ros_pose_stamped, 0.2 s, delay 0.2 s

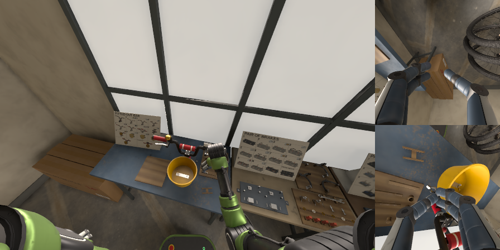R 488 -103 961, 1 42 -91, -30 87 40, 0, tips 0 -7 145, 12 6 147, -12 3 145. L 150 473 942, 34 13 -93, -74 65 -18, 25, tips 0 22 145, 12 -21 147, -12 -21 147. Base. Camera 114 1 1703, 72 1 -69, 1 -100 0
right_pose: {position: {x: 0.4882, y: -0.1029, z: 0.9607}, orientation: {x: -0.149, y: 0.965, z: 0.211, w: 0.039}}
right_gripper: {position: 0.0000}
right_thumb: {thumb_x: 0.0000, thumb_y: -0.0072, thumb_z: 0.1446}
right_index: {index_x: 0.0115, index_y: 0.0057, index_z: 0.1469}
right_middle: {middle_x: -0.0115, middle_y: 0.0031, middle_z: 0.1454}
left_pose: {position: {x: 0.1502, y: 0.4728, z: 0.9422}, orientation: {x: -0.416, y: 0.890, z: -0.012, w: 0.186}}
left_gripper: {position: 0.0254}
left_thumb: {thumb_x: 0.0000, thumb_y: 0.0217, thumb_z: 0.1450}
left_index: {index_x: 0.0115, index_y: -0.0207, index_z: 0.1467}
left_middle: {middle_x: -0.0115, middle_y: -0.0208, middle_z: 0.1465}
base: {forward: 0.0000, left: 0.0000, turn_left: 0.000}

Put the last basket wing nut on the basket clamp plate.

right_pose: {position: {x: 0.4937, y: -0.0095, z: 0.9517}, orientation: {x: -0.372, y: 0.925, z: 0.054, w: -0.047}}
right_thumb: {thumb_x: 0.0000, thumb_y: -0.0029, thumb_z: 0.1430}
right_index: {index_x: 0.0115, index_y: 0.0001, index_z: 0.1448}
right_middle: {middle_x: -0.0115, middle_y: 0.0016, middle_z: 0.1448}
left_pose: {position: {x: 0.1503, y: 0.4730, z: 0.9420}, orientation: {x: -0.416, y: 0.890, z: -0.013, w: 0.187}}
left_thumb: {thumb_x: 0.0000, thumb_y: 0.0213, thumb_z: 0.1451}
left_index: {index_x: 0.0115, index_y: -0.0208, index_z: 0.1466}
left_middle: {middle_x: -0.0115, middle_y: -0.0201, middle_z: 0.1461}
